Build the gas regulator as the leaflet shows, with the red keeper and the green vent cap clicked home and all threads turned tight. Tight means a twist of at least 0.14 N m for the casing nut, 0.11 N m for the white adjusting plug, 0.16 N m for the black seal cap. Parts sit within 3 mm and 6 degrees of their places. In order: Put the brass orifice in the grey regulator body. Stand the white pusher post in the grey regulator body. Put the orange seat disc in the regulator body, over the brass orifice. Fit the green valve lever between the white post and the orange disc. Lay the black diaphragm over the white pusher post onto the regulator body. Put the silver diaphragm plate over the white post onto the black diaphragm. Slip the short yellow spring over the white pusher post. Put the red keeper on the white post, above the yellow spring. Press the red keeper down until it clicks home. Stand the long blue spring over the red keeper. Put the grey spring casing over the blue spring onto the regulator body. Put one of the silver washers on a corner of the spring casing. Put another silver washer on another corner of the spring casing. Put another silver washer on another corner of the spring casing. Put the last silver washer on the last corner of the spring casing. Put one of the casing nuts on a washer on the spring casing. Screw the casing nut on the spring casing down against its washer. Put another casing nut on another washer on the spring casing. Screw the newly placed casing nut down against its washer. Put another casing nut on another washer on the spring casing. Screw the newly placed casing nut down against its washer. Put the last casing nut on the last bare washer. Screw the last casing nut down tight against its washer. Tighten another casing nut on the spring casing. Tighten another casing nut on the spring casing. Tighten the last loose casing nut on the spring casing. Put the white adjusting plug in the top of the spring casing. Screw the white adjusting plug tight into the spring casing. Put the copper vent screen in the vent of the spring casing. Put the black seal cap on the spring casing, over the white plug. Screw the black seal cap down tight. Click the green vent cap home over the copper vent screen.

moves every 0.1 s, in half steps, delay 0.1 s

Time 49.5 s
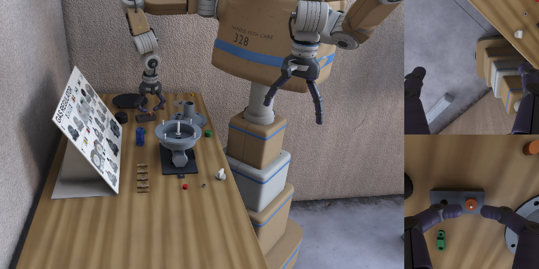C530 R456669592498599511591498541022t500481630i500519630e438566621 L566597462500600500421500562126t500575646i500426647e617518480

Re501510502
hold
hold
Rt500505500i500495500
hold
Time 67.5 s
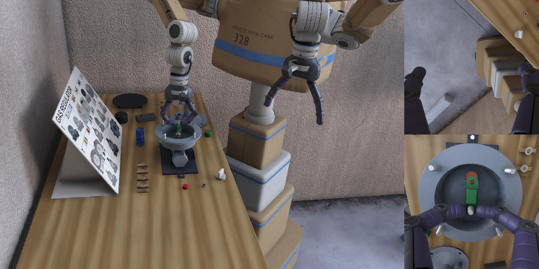C530 R489644520501599489401500483012t500485630i500513631e468542568 L566597462500600500421500562126t500575646i500426647e617517480

R500508503
R500510503
R501510504
R501508504
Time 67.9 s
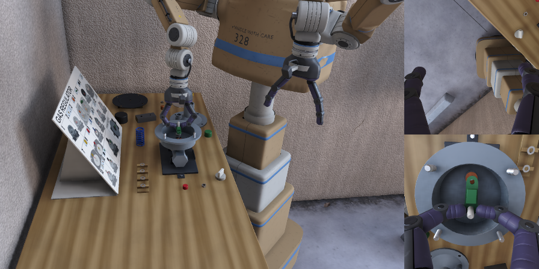C530 R489647520501599489401500483012t500485630i500513631e469544568 L566597462500600500421500562126t500575646i500426647e617517480

R500508503
R500508503
R500510503t500508496i500486492
R500510503
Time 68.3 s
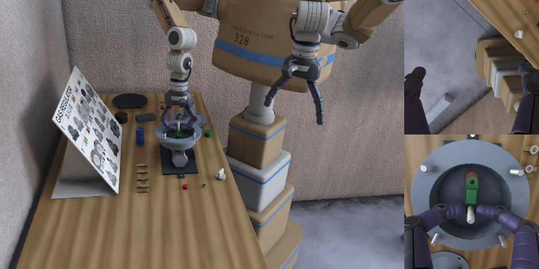C530 R489649520501599489401500483012t500485630i500513631e469546567 L566597462500600500421500562126t500575646i500426647e617517480

R500508503
R500508503
R500506503
hold
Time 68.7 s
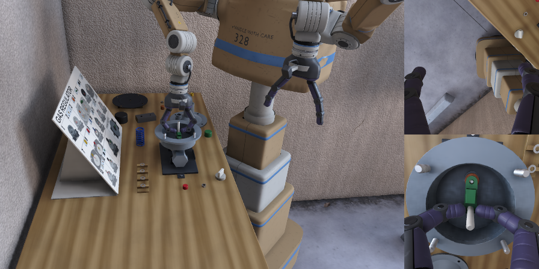C530 R489652520501599489401500483011t500484631i500512631e469548567 L566597462500600500421500562126t500575646i500426647e617517480

R500498503
hold
hold
hold
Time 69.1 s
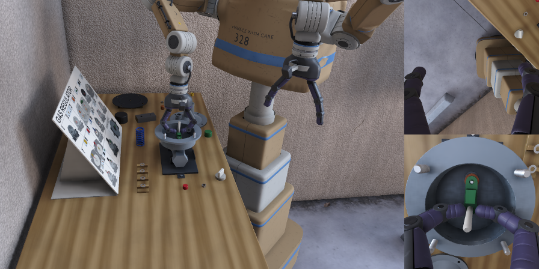C530 R489652520501599489401500483011t500484631i500512631e469548567 L566597462500600500421500562126t500575646i500426647e617517480

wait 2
Rt500505497i500493496
Rt500501500i500499500
Rt500498500i500502500
Rt500495500i500504500
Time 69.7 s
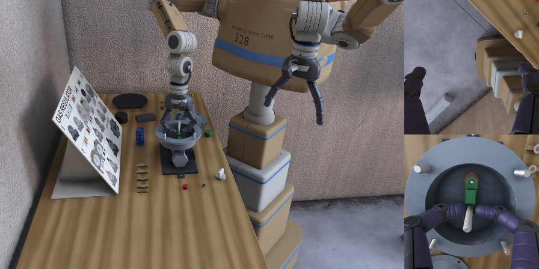C530 R489652520501599489401500483012t500484631i500512631e469548567 L566597462500600500421500562126t500575646i500426647e617517480

Ri500505500
Rt500499500i500504500
Rt500501499
hold
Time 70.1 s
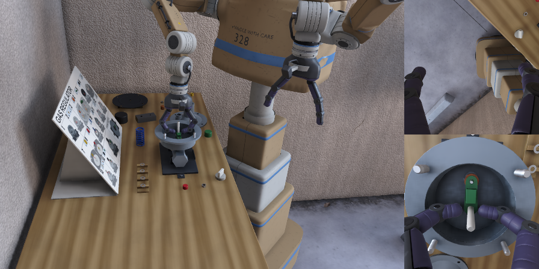C530 R489652520501599489401500483020t500480631i500517631e469548567 L566597462500600500421500562126t500575646i500426647e617517480

R500488506
R498470513500502500500
R490458535500518500500
R478462573503546500500
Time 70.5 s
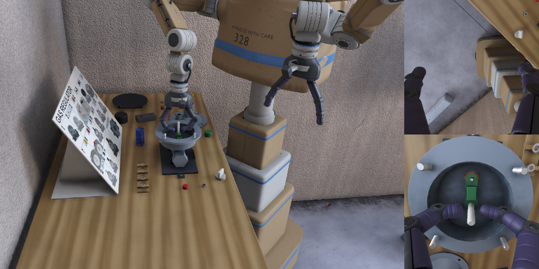C530 R489649521501599488401499484020t500481630i500518631e468545568 L566597462500600500421500562126t500575646i500426647e617517480

R457464594502568499500
R428458592503578497500
R410452579504580499500
R404452563504574499500
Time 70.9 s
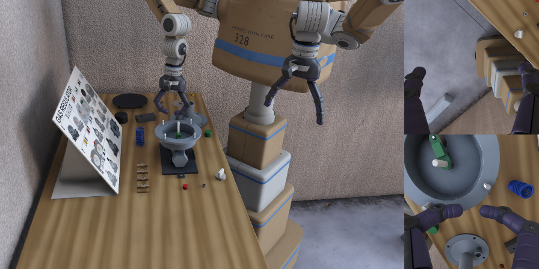C530 R480641538497599490404500528020t500481630i500518631e456539581 L566597462500600500421500562126t500575646i500426647e617517480

R414458550504564499500e470476567
R436472536504546499500
R464484520502526499500
R484492509500512500500
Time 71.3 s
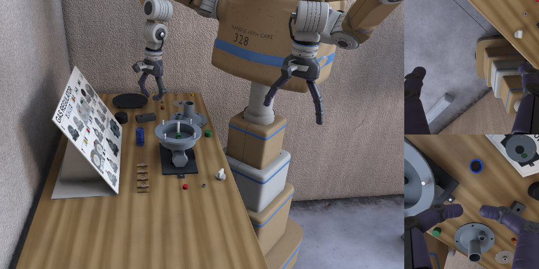C530 R462633548495600494427500568020t500481630i500518631e449535596 L566597462500600500421500562126t500575646i500426647e617517480

hold
R501498502501500502500
hold
Rt500498502i500503502
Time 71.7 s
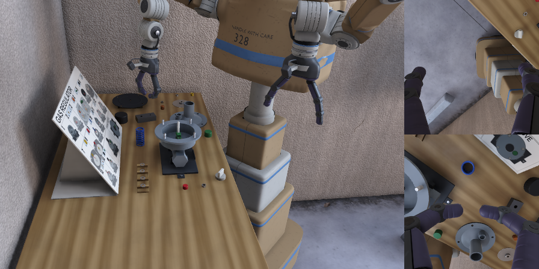C530 R460632549495600494431501572020t500481630i500518631e449534598 L566597462500600500421500562126t500575646i500426647e617517480

Rt500481510i500520511
Rt500450511i500551513
Rt500431498i500571499
Rt500441487i500561488
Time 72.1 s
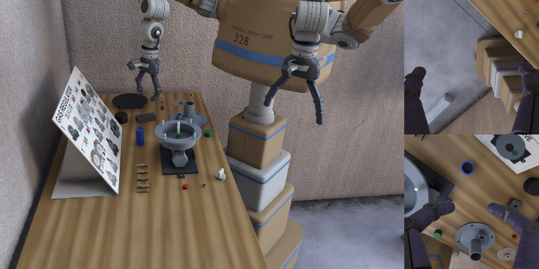C530 R460632549494600495430500572062t500459641i500539643e449534598 L566597462500600500421500562126t500575646i500426647e617517480

Ri500538483
Rt500486491
hold
hold
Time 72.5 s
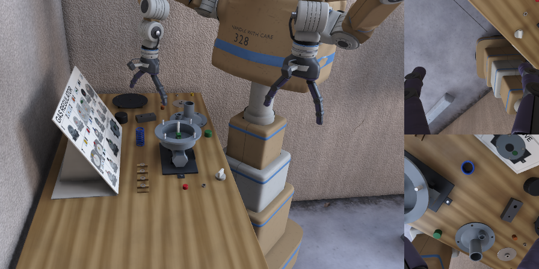C530 R460632549494600495430500572126t500401628i500600630e449534598 L566597462500600500421500562126t500575646i500426647e617517480

B500503497
B500514488
B501529475
B502543462
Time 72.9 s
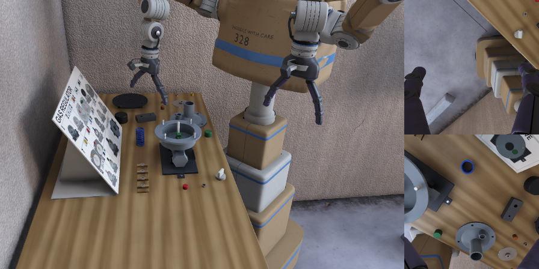C530 R460633550495600494431500573126t500398626i500600630e451534598 L565597461500600500422500563126t500575646i500426647e618517478

R510494494 B503551455
B503553453
B503549456
B502541464
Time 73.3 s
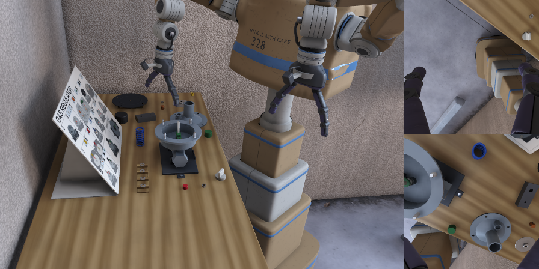C530 R473632549493600496441500581126t500398626i500600630e469534598 L566598447500600500431500572126t500575646i500426647e619518458

B501528475
B500512489
hold
hold
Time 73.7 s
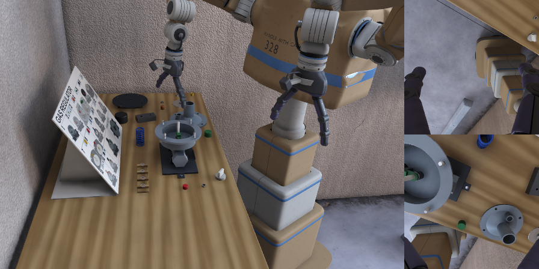C530 R480632548493600496448500585126t500398626i500600630e479535599 L564598440500600500437500578126t500575646i500426647e618517447

hold
hold
R496502517500510500500t500504503i500498501 L504498499
R481508540499526498500t500503502i500496504e486524536
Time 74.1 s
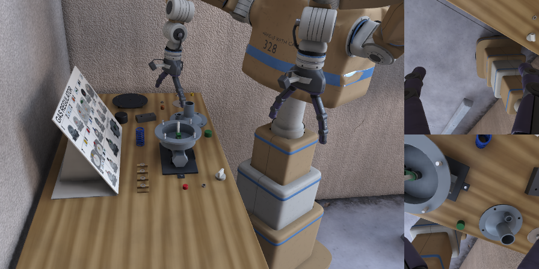C530 R479632549493600496448500585126t500398626i500600630e479534598 L564597441500600500437500577126t500575646i500426647e618517447

R462518566500548497500t500503503i500498501e480538556
R446526588500568497500t500502502i500494504
R438532600500580497500t500501500i500502498
R435532602500584497500t500501500i500502498
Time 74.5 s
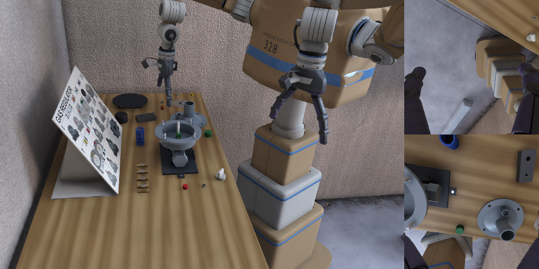C530 R472636562494600498479501598126t500402630i500596633e476541611 L564597441500600500437500577126t500575646i500426647e618517447

R436532601500584497500e499546577
R436532604502586499500
R434532605502586499500
R435530602500584500500
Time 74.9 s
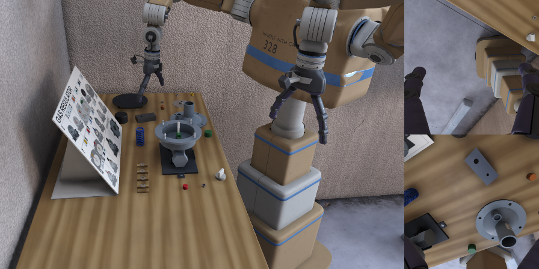C530 R457644584497600501542500591126t500403629i500597632e476550629 L564597441500600500437500577126t500575646i500426647e618517447

R435530602498586501500
R435530602497586500500
R436530601497586500500
R435532600498584501500
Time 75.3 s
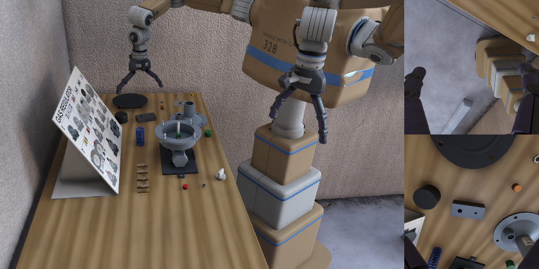C530 R443652607499600501588500547126t500403629i500597632e478557639 L564597441500600500437500577126t500575646i500426647e618517447

R440542590500576503500
R451552575500564503500
R472552545500538503500
R490544513500514503500
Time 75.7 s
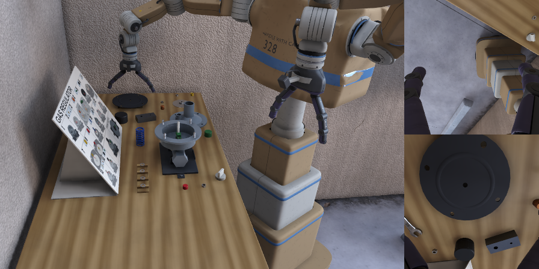C530 R430661627500600500600500492126t500403629i500597632e477564637 L564597441500600500437500577126t500575646i500426647e618517447

R499524498
R502506496
hold
hold
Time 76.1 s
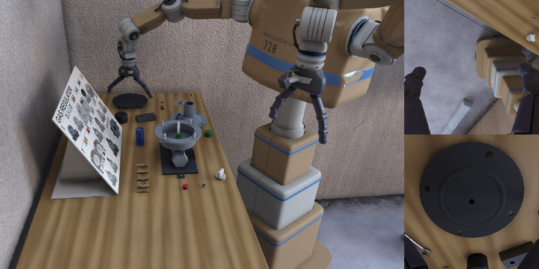C530 R428668629500600500599500485126t500403629i500597632e477569634 L564597441500600500437500577126t500575646i500426647e618517447

hold
hold
R506494498
R506494495
R506494495
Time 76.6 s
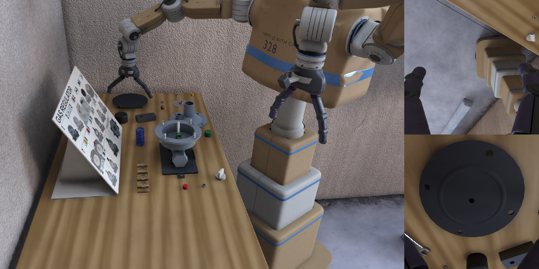C530 R428668629499600500599501486126t500403630i500597632e477569634 L564597441500600500437500577126t500575646i500426647e618517447

hold
hold
hold
R501512502500504500500
R500526503500506500500
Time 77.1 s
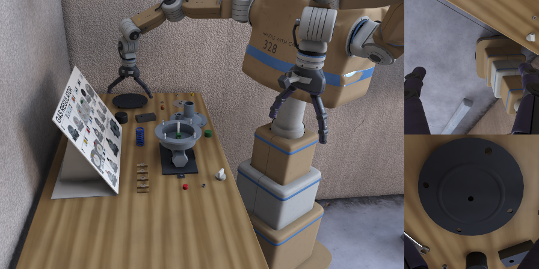C530 R429668628499600500599501486126t500403629i500597632e477569634 L564597441500600500437500577126t500575646i500426647e618517447

R501532502
R503528500
R506516500
hold
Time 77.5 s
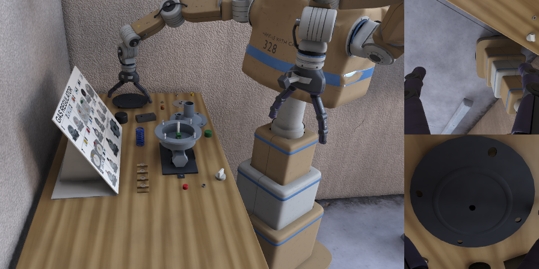C530 R428675628500600500599500483126t500403629i500597632e476574630 L564597441500600500437500577126t500575646i500426647e618517447

hold
hold
Rt500505505i500493504
Rt500511509i500487508
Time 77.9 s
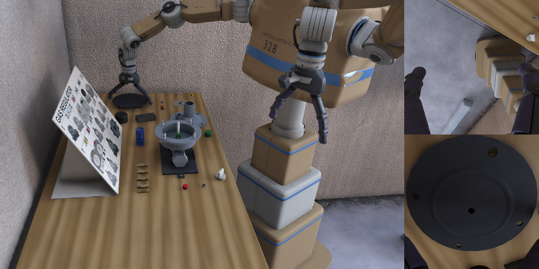C530 R428676629500600500599500483126t500403630i500596632e477575630 L564597441500600500437500577126t500575646i500426647e618517447

Rt500511509i500488509
Rt500511508i500488508
Rt500503501i500493503
Rt500514506i500474509
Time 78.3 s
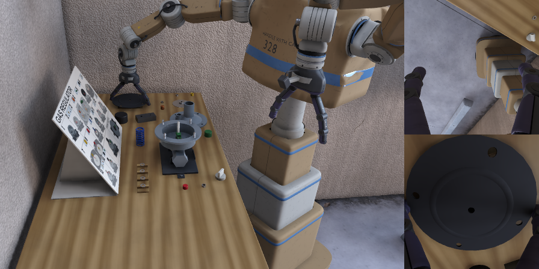C530 R428675629499600500599501483126t500412638i500588639e477575630 L564597441500600500437500577126t500575646i500426647e618517447

Rt500527510i500454511
Rt500533511i500448510
Rt500534511
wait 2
R503478500t500533511
R505456496500498500500
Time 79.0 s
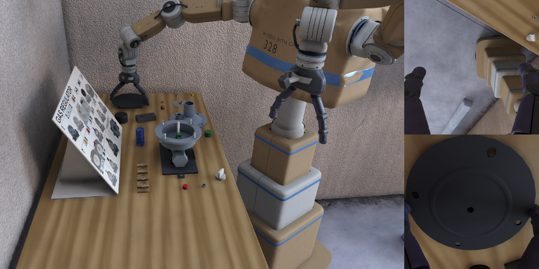C530 R428675629499600500599501483126t500413638i500584640e477575630 L564597441500600500437500577126t500575646i500426647e618517447

R511424485500494500500
R521404466500488500500
R541418437499476498500
R559442408500466497500
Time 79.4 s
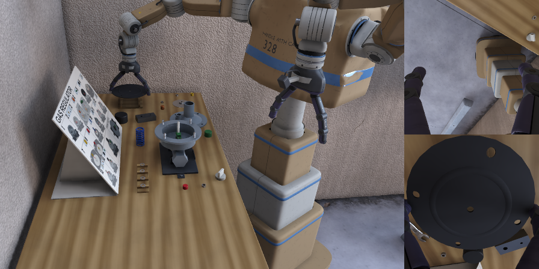C530 R431659623499600500599501490126t500413638i500584640e478565637 L564597441500600500437500577126t500575646i500426647e618517447

R564458393502462499500
R568466388500460500500
R568468388499458498500e486478462
R566470392500460497500
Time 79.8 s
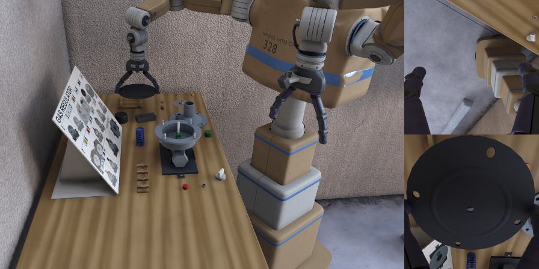C530 R444651601499600500598501518126t500413638i500584640e478559638 L564597441500600500437500577126t500575646i500426647e618517447

R568468388499458498500
R569470392499460498500
R567468391499460498500
R566470392499460498500e494472406
